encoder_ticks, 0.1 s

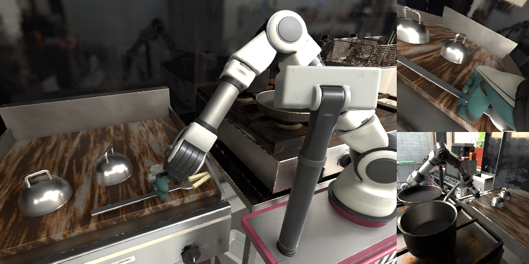R joints -43 42 43 110 -91 57 138, 519 473 9, 3 17 -99, 99 15 5, 6, tips 18 32 107, 18 60 108, 6 45 63, -10 43 56. Camera -6 533 497, 83 -32 -46, -36 -93 -1
1554,2521,2534,3300,1007,2695,3616,6,18,32,107,18,60,108,6,45,63,-10,43,56

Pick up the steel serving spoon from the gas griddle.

1565,2516,2533,3308,999,2683,3613,0,18,40,103,20,49,102,6,45,63,-10,43,56
